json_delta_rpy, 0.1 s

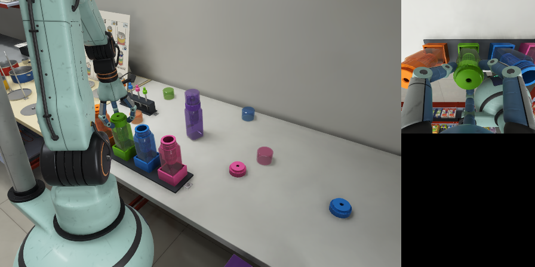R 236 203 155, 0 0 -100, -51 -86 0, 49, tips 0 -31 145, 30 13 145, -26 21 145. Base. Camera -244 -507 671, 64 49 -59, 58 -81 -5

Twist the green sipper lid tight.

{"arm": {"grip": 0.24}}
